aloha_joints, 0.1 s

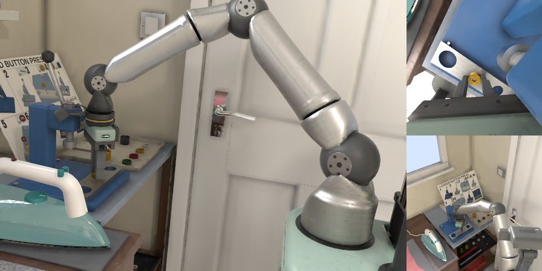R joints 27 43 35 91 -28 55 -23, 605 -33 54, 0 0 -100, 65 -76 0, 29. Torso joints 495. Base. Camera 193 852 445, 17 -95 -28, -97 -21 11
[0.478, 0.743, 0.616, 1.592, -0.496, 0.967, -0.401, 0.27, 0.495, 0.000, 0.000, 0.000]

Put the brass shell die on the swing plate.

[0.414, 0.717, 0.517, 1.590, -0.411, 0.945, -0.074, 0.18, 0.495, 0.000, 0.000, 0.000]
